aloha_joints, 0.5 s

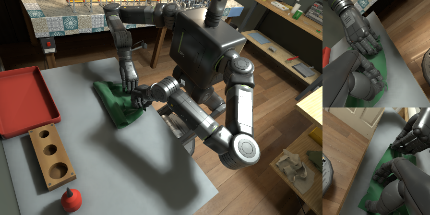R joints 69 50 -71 130 80 -62 -11, 337 -72 15, 0 0 -100, 9 100 0, 46, tips 15 11 124, 21 72 125, 4 73 125, -13 69 121, -28 69 109. L joints 78 49 -74 127 87 -62 -12, 356 68 48, 0 0 -100, -7 100 0, 0, tips 16 -36 123, 21 -49 125, 5 -45 124, -13 -47 122, -27 -49 110. Torso joints 203. Base. Camera 729 494 672, -52 -44 -73, -80 55 24
[1.361, 0.856, -1.293, 2.210, 1.525, -1.081, -0.210, 0.00, 0.016, -0.036, 0.123, 0.021, -0.049, 0.125, 0.005, -0.045, 0.124, -0.013, -0.047, 0.122, -0.027, -0.049, 0.110, 1.201, 0.878, -1.247, 2.262, 1.398, -1.075, -0.196, 0.48, 0.015, 0.011, 0.124, 0.021, 0.072, 0.125, 0.004, 0.073, 0.125, -0.013, 0.069, 0.121, -0.028, 0.069, 0.109, 0.203, 0.000, 0.000, 0.000]

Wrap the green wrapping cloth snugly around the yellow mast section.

[1.362, 0.855, -1.292, 2.210, 1.525, -1.082, -0.209, 0.00, 0.017, -0.048, 0.119, 0.020, -0.041, 0.121, 0.005, -0.043, 0.123, -0.013, -0.048, 0.122, -0.027, -0.050, 0.110, 1.199, 0.864, -1.253, 2.257, 1.386, -1.079, -0.185, 0.26, 0.015, 0.013, 0.124, 0.021, 0.063, 0.126, 0.004, 0.064, 0.126, -0.013, 0.060, 0.121, -0.028, 0.060, 0.109, 0.203, 0.000, 0.000, 0.000]
